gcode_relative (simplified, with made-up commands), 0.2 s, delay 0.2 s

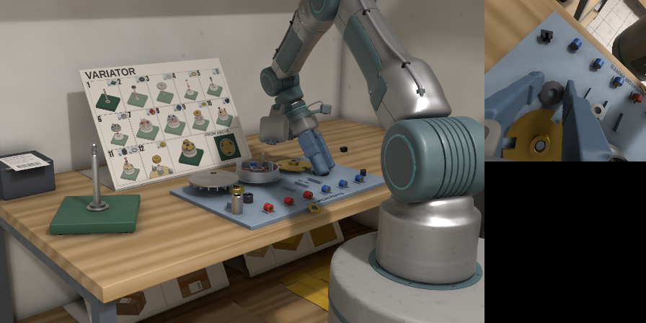R 492 -298 28, -52 -10 -85, -35 93 10, 37. Base. Camera -404 795 460, 71 -65 -28, -68 -74 1

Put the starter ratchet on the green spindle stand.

G91 G1 X2.8 Y8.5 Z14.7 A0.0 B0.1 C-0.5 S29.9
